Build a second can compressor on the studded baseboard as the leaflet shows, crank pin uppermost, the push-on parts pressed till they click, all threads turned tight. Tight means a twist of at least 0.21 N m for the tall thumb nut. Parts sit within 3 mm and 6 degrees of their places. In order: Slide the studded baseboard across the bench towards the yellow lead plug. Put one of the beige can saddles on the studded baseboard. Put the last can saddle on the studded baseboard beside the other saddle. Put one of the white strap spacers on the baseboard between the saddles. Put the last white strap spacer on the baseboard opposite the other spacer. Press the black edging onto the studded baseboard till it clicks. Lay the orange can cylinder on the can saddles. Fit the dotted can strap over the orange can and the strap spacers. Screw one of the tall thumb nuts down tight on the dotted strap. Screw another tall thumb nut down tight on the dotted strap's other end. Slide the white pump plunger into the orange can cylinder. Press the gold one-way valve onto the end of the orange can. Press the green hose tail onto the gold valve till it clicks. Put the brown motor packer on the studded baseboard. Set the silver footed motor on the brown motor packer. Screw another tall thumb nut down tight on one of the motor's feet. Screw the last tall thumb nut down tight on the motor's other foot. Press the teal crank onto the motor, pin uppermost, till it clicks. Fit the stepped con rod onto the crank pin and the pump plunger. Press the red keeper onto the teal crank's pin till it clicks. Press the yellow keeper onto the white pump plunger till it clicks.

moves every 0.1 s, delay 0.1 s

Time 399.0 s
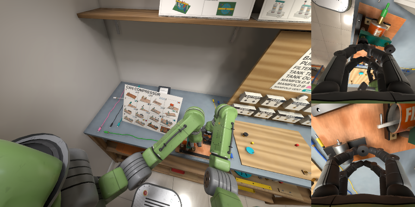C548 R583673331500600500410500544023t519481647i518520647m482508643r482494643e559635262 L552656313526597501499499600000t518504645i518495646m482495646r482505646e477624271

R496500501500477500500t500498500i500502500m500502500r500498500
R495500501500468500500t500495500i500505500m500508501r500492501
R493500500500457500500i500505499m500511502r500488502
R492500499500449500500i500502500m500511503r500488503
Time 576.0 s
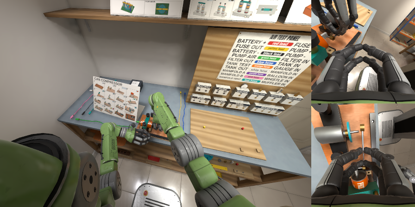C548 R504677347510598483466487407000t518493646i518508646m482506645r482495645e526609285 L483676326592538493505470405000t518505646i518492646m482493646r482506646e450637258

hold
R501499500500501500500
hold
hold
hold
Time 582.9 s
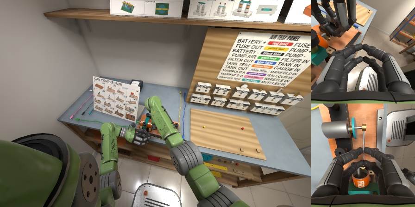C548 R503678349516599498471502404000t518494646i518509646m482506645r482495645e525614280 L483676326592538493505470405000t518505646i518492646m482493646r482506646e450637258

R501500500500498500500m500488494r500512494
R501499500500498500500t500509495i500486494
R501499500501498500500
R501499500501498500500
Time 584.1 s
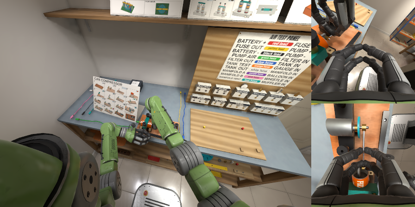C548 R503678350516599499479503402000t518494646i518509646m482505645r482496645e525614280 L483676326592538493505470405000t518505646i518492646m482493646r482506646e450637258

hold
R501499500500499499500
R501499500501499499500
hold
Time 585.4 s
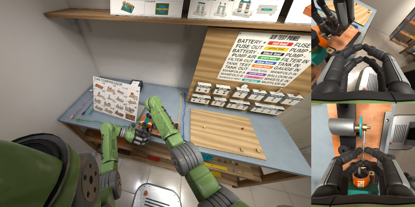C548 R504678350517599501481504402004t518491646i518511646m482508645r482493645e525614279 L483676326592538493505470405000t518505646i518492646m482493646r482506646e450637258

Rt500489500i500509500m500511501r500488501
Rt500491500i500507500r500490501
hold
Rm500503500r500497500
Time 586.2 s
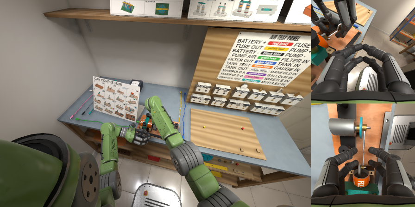C548 R504677350517599501481504402025t518480646i518520646m482521646r482479646e525614279 L483676326592538493505470405000t518505646i518492646m482493646r482506646e450637258

R534474499503511499500
R552480499504517499500
R561486499505520498500
R564491499506522498500
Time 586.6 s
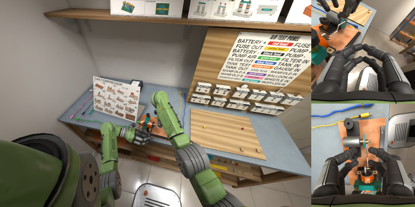C548 R515666351517598503467509406025t518480646i518521646m482521646r482479646e531612276 L484676326592538493505470405000t518505646i518492646m482493646r482506646e450637258

R564494500507524498500
R564496500508526497500 Lt500498499
R564496500509527497500
R563497499509528498500
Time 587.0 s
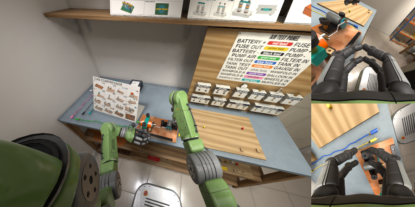C548 R541663351521598507438519424025t518480646i518521646m482521646r482479646e541616272 L483676326592538493505470405000t518505646i518492646m482493646r482506646e449637258

R564498499510529499500
R564499499511529499500e519505495
R564499500511529499500e519506498 Le500497501
R562499500512529499500e519508500 Le500497501
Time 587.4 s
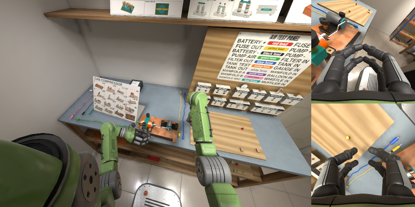C548 R569663351526596511413528459025t518480646i518521646m482521646r482479646e549619269 L483676326592538493505470405000t518505646i518492646m482493646r482506646e449637258

R562500499512529499500
R563500500513529500500
R563501500513529500500
R563502500514528501500
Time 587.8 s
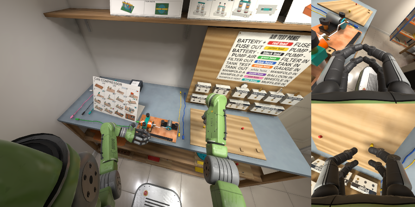C548 R595663352531594515405531504025t518480646i518521646m482521646r482479646e558622270 L483676326592538493505470405000t518505646i518492646m482493646r482506646e449636259

R563502500514528501500
R562503500514526501500
R562503500513525501500
R562505500513523502500
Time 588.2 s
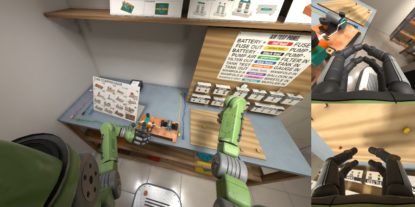C548 R622664353536591519415524547025t518480646i518521646m482521646r482479646e567624272 L483676326592538493505470405000t518505646i518492646m482493646r482506646e449636258

R562506501513522502500
R561508501512521502500e530487508
R559510501511519501500
R551513501510515501500
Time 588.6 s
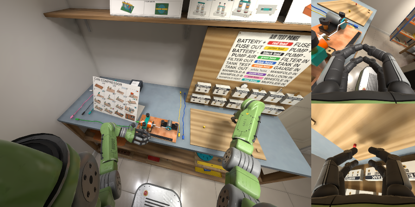C548 R648667353539589522435510575025t518480646i518521646m482521646r482479646e580621276 L483676326592538493505470405000t518505646i518492646m482493646r482506646e449636258

R537517502508510501500
R521515502505506500500
R508508501
hold
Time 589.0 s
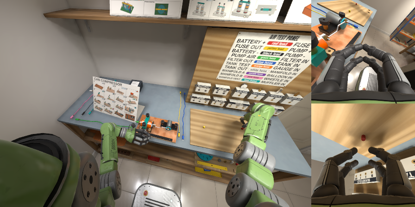C548 R665674354541588524449501586025t518480646i518521646m482521646r482479646e589616280 L483676326592538493505470405000t518505646i518492646m482493646r482506646e448636258

hold
hold
hold
R498499500
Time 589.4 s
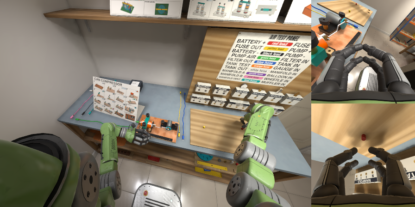C548 R666675354542587525449500586025t518480646i518521646m482521646r482479646e590616280 L483676326592538493505470405000t518505646i518492646m482493646r482506646e449636258

R497499501
hold
Lt500497499
hold
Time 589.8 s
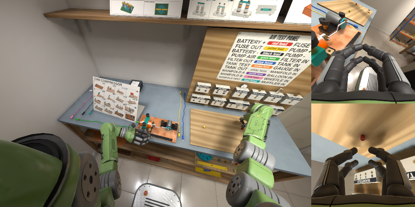C548 R665675355542587525449500586025t518480646i518521646m482521646r482479646e589616280 L483676326592538493505470405000t518505646i518492646m482493646r482506646e449636258

hold
R495505497504500493500
R490511494509500485500
R487516492513500478500
R489515492515500474500
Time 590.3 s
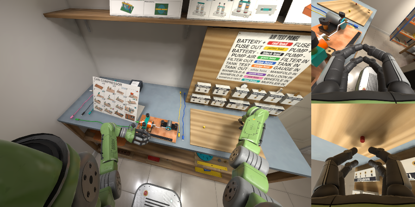C548 R664677354550582529449500586025t518480646i518521646m482521646r482479646e584624275 L483676326592538493505470405000t518505646i518492646m482493646r482506646e448636258

R493517496514500476500
R500517500512500481500
R506514505507499489500
R509510506
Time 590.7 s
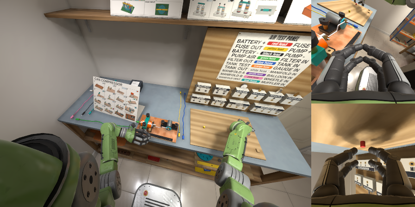C548 R663683353572555542449501586025t518480646i518521646m482521646r482479646e573638265 L483676326592538493505470405000t518505646i518492646m482493646r482506646e449637259

R507504503501500499500
R501501500
hold
hold
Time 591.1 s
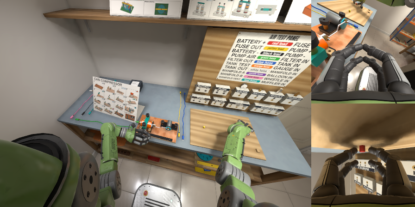C548 R665686355574552544449500586025t518480646i518521646m482521646r482479646e574637266 L483676326592538493505470405000t518505646i518492646m482493646r482506646e449636258

hold
hold
R501500499
hold
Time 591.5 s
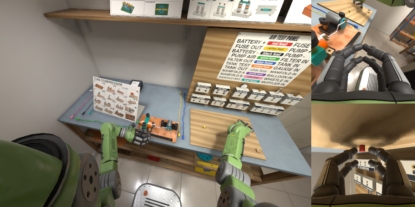C548 R665686355574552544449500586025t518480646i518521646m482521646r482479646e574637267 L483676326592538493505470405000t518505646i518492646m482493646r482506646e449636259

hold
hold
Rt500504500i500495500m500496500r500505500
hold
Rt500504500
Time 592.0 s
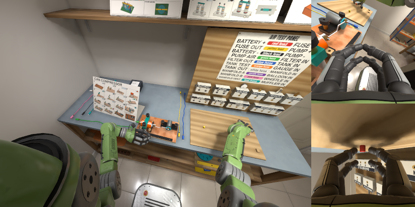C548 R665686355574552544449500586024t518480646i518520646m482520646r482480646e574637267 L483676326592538493505470405000t518505646i518492646m482493646r482506646e449636259

Rt500504500i500495500m500496500r500505500
Rt500504500i500495500r500505500
Rt500504500i500495500m500496500r500505500
Rt500499500i500500499m500496500r500505500
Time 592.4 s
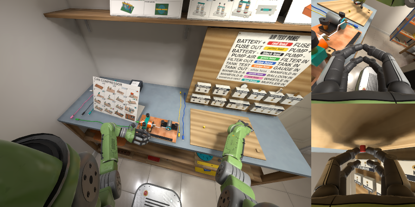C548 R665686355574552544449500586013t518486646i518514647m482516646r482486647e574637266 L483676326592538493505470405000t518505646i518492646m482493646r482506646e449636259

Ri500500499r500505500
Rm500496501r500505500 Lt500498498
Rm500496500r500505500
Ri500501500m500495500r500504500 Lt500498499
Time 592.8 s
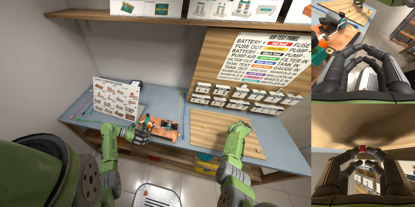C548 R665686355574552544449500586014t518485646i518514646m482512646r482492647e574637267 L483676326592538493505470405000t518505646i518492646m482493646r482506646e449636259

Rm500495500
Rm500495500
Rt500503499i500495499m500495498r500506498
Rt500509497i500487496m500488494r500514494
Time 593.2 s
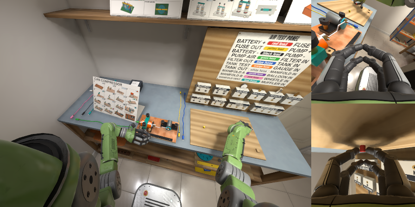C548 R665686355574552544449500586014t518485646i518515646m482508647r482494647e574637267 L483676326592538493505470405000t518505646i518492646m482493646r482506646e449636259

Rt500504500i500496500m500497499r500502499
Rt500503499i500496499m500492497r500507497
Rt500508497i500488495m500485493r500514493
Rt500512494i500481490m500479488r500521488
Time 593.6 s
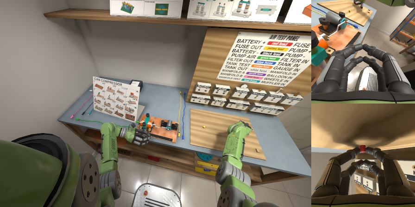C548 R665686355574552544449500586011t518486647i518513647m482507647r482495647e574637267 L483676326592538493505470405000t518505646i518492646m482493646r482506646e449636259

Rm500479489
Rt500512494m500479489r500521488
Rt500512495i500482492r500521489
hold
hold
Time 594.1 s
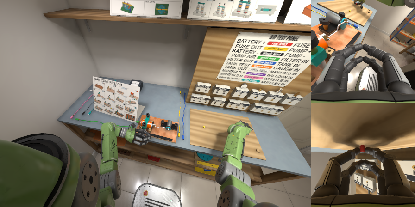C548 R665686355574552544449500586009t518487646i518512646m482506646r482495647e574637267 L483676326592538493505470405000t518505646i518492646m482493646r482506646e449636259

hold
R503487506498499499500
R505475514496496498500
R504469527491492496500 Lt500497499
R499471536486488495500
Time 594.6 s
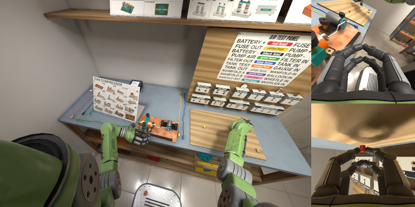C548 R667680359573552544446505584009t518487646i518512646m482506646r482496647e576635269 L483676326592538493505470405000t518505646i518492646m482493646r482506646e449636259

R488472541481483493500
R475477540477480491500
R466482534476478490500
R462484529477477490500
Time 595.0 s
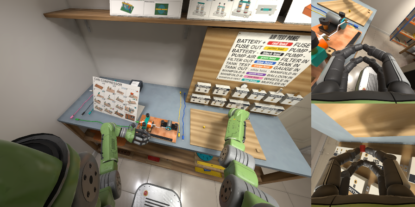C548 R660670376568557546429534562009t518487646i518512646m482506646r482496647e578625280 L483676326592538493505470405000t518505646i518492646m482493646r482506646e449636258

R459489524477477490500
R456490522478476489500
R454493519479475489500
R453494516479475489500
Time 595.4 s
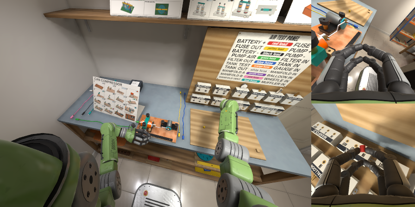C548 R642666387561562549423560520009t518487646i518512646m482506646r482496647e573621285 L483676326592538493505470405000t518505646i518492646m482493646r482506646e449636258

R451494512479475489500
R449494509480475489500
R446496506481474489500
R445496503482473489500
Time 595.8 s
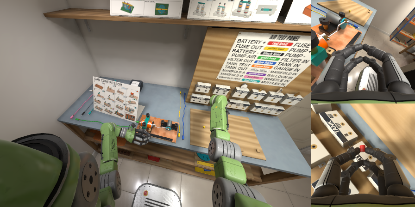C548 R621664392554568550435571473009t518487646i518512646m482506646r482496647e566619286 L483676326592538493505470405000t518505646i518492646m482493646r482506646e449636258

R444496500482473488500
R443497497483473488500
R441498493484472488500e480498490 Le500501501
R440498490484472489500
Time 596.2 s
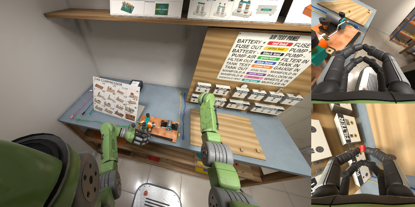C548 R597663392546572552466568435009t518487646i518512646m482506646r482496647e557620283 L483676326592538493505470405000t518505646i518492646m482493646r482506646e449637258

R441498487485473489500
R442499484486473489500
R443499480487473489500
R444500476488474489500
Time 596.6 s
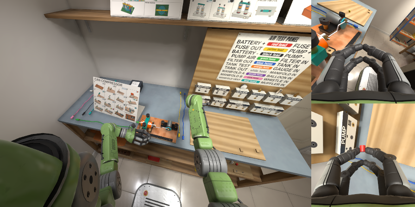C548 R572663386537576553507554416009t518487646i518512646m482506646r482496647e549621277 L483677326592538493505470405000t518505646i518492646m482493646r482506646e449638258

R446501473489474490500
R447501471490475490500
R449501468491475490500
R450502465491475490500
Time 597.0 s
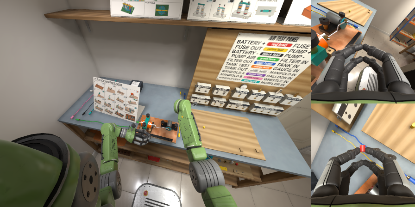C548 R548664375530579554546537419009t518487646i518512646m482506646r482496647e543622267 L483677326592538493505470405000t518505646i518492646m482493646r482506646e449638259

R453503462491475490500
R456503459492476490500
R459504456493477491500
R462505453494477491500e503498467 Le500501500
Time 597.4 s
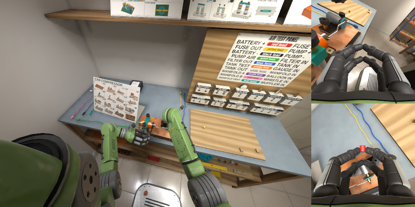C548 R529665359522581553576520438009t518487646i518512646m482506646r482496647e540624255 L483677326592538493505470405000t518505646i518492646m482493646r482506646e449638259

R467507449494478492500e507500465
R473510448494479492500e510506465
R486519455496483493500
R498526466497487495500
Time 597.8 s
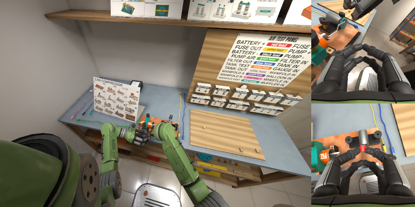C548 R515668338516583553593505465009t518487646i518512646m482506646r482496647e543624240 L483677326592538493505470405000t518505646i518492646m482493646r482506646e449638259

R504528487498493498500
R505526504
R503515509 Lt500498499
hold
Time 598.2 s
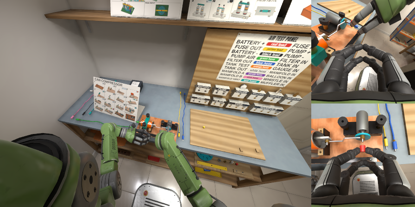C548 R516679335514584553596501473009t518487646i518512646m482506646r482496647e545628234 L483677327592538493505470405000t518505646i518492646m482493646r482506646e449638259

R500500499
hold
Lm500503498
hold
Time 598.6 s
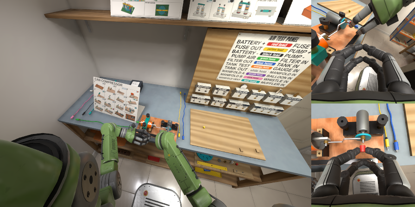C548 R516680335514584553596501473009t518487646i518512646m482506646r482496647e545628235 L483677326592538493505470405000t518505646i518492646m482493646r482506646e449638259

R501500499
Lm500503499
R501499499
hold
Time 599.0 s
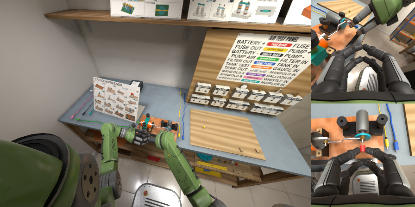C548 R516680335514584553596501473009t518487646i518512646m482506646r482496647e545628234 L483677326592538493505470405000t518505646i518492646m482493646r482506646e449638259

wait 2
R501500500 Lm500504499
R501501502
R501501502
R501500502
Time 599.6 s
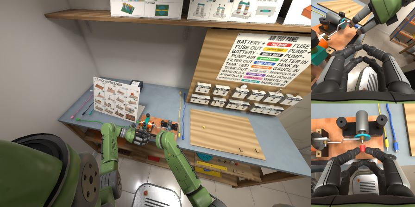C548 R517680335514584553596501473009t518487646i518512646m482506646r482496647e545628235 L483677326592538493505470405000t518505646i518492646m482493646r482506646e449638259

R501499501
R501499501
hold
R501499500
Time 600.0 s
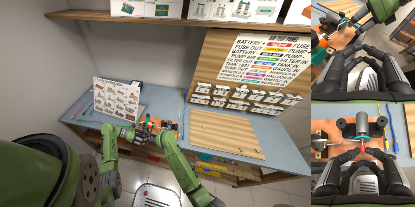C548 R517680336514584553596501473009t518487646i518512646m482506646r482496647e545628235 L483677326592538493505470405000t518505646i518492646m482493646r482506646e449638259

hold
R500499499
hold
R500500499
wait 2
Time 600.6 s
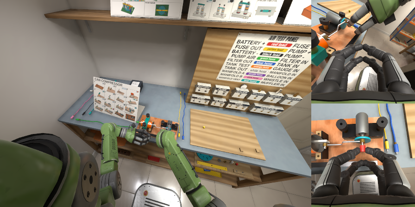C548 R517680337514584553596501473009t518487646i518512646m482506646r482496647e545628236 L483677326592538493505470405000t518505646i518492646m482493646r482506646e449638259

R501500499
hold
R501499499
hold
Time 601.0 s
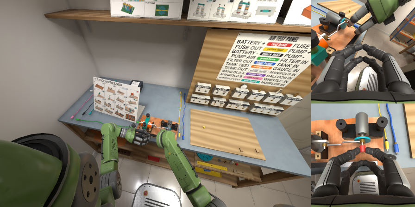C548 R517680337514584553596501473009t518487646i518512646m482506646r482496647e545628236 L483677326592538493505470405000t518505646i518492646m482493646r482506646e449638259

R500499500
R500499500
hold
hold
hold
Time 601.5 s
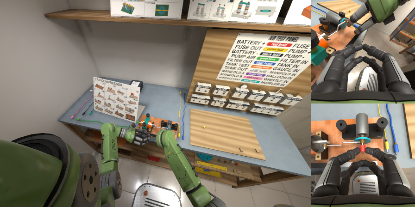C548 R517680337514584553596501473009t518487646i518512646m482506646r482496647e545628236 L483677326592538493505470405000t518505646i518492646m482493646r482506646e449638259

R500499500
R501499501
R501499502 Lt500497499
hold
R501500501
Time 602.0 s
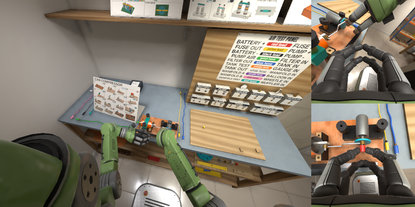C548 R517680338514584553596501473009t518487646i518512646m482506646r482496647e545628236 L483677326592538493505470405000t518505646i518492646m482493646r482506646e449638259

R501500502
R501499501
hold
hold
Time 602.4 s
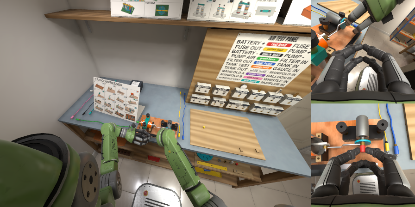C548 R517680339514584553596501473008t518487646i518512646m482506646r482496647e544628237 L483677327592538493505470405000t518505646i518492646m482493646r482506646e449638259

hold
Rt500506497i500491496m500489495r500511495
Rt501500500i500499500m500499500r500501500
Rt500499500i500501500m500501500r500499500
Rt500499500i500501500m500501500r500499500
Rt500498500i500502500m500502499r500498499
Rt500497500i500502500r500498500
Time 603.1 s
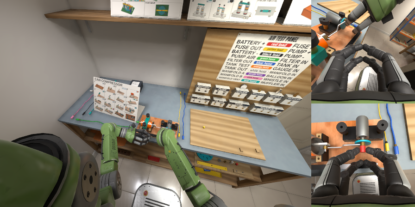C548 R518680339514584553596501473012t518485646i518514646m482508647r482493647e544628237 L483677327592538493505470405000t518505646i518492646m482493646r482506646e449638259

Rt500492500i500507500m500511500r500489500
Rt500494500m500511500r500487500
Rt500498500i500504500
Lt500498499
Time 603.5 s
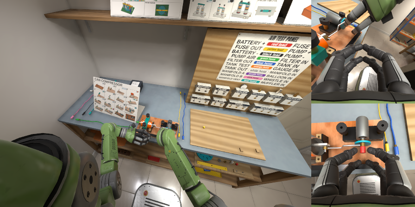C548 R518680339514584553596501473024t518479646i518519646m482516646r482485647e544628237 L483677326592538493505470405000t518505646i518492646m482493646r482506646e449638259

R500497498r500498500
R499494496
R498490493
R498486490
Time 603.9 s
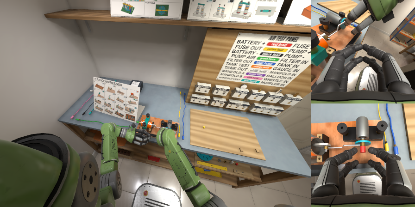C548 R517679338514584553596501473025t518480646i518520646m482520646r482480647e544628237 L483677326592538493505470405000t518505646i518492646m482493646r482506646e449638259

R498486491
hold
R500498498
hold
